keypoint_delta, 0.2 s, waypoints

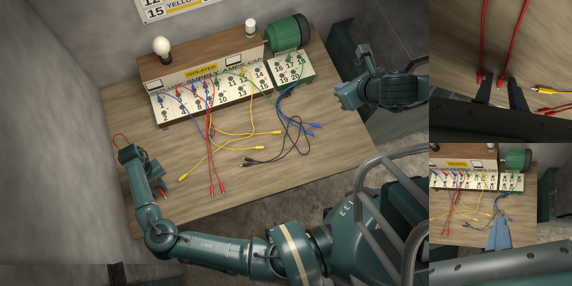R 257 791 417, -24 84 48, 84 -7 54, 0. L -282 1175 244, 25 91 -33, 81 -1 59, 28. Base. Camera 2051, -7 94 33, 100 8 0

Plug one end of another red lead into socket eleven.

R500500500496501498504500502 L500502499500500502500500501 B500500500
